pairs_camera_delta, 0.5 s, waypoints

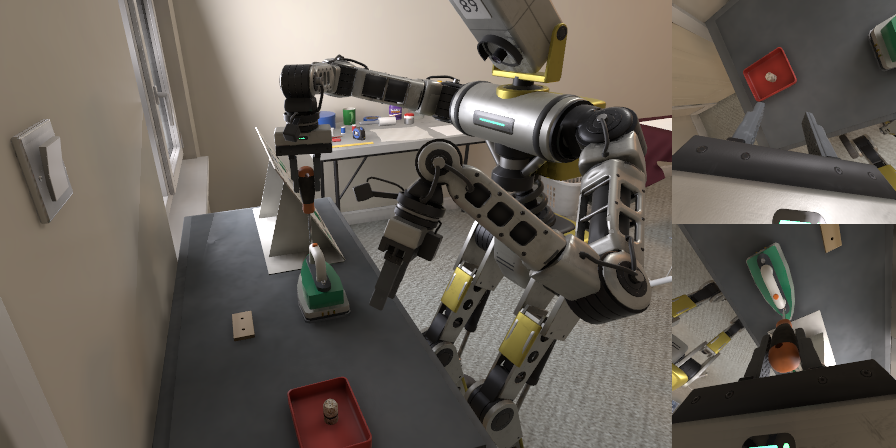R -61 -81 924, 4 90 43, -100 7 -4, 33. L 73 105 658, -33 92 24, 38 -10 92, 54. Base. Camera 574, -4 -90 -43

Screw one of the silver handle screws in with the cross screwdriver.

R: position x=+3 y=-1 z=+2 rotation rx=-2.6 ry=-55.5 rz=-27.0 grip=-32 | L: position x=+0 y=+0 z=+0 | base forward=+0 left=+0 turn_left=+0.0
